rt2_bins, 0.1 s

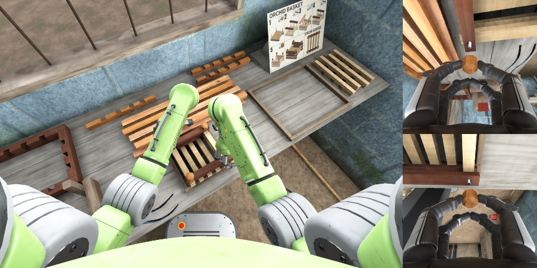R 339 -115 931, -26 -20 -95, 56 -83 2, 21, tips 19 -18 145, 18 19 146, -18 5 142, -18 -5 141. L 409 157 934, -18 43 -88, -93 -38 0, 21, tips 19 18 145, 18 -19 146, -18 -4 141, -18 6 141. Base. Head 0 62. Camera 97 0 1599, 47 0 -88, 0 -100 0

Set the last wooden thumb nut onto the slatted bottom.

0 132 130 128 128 128 128 242 128 128 128 128 128 128 128 128 128 128 128 128 129 125 128 129 128 128 242 128 128 128 128 128 128 128 128 128 128 128 128 128 128 128 128 128
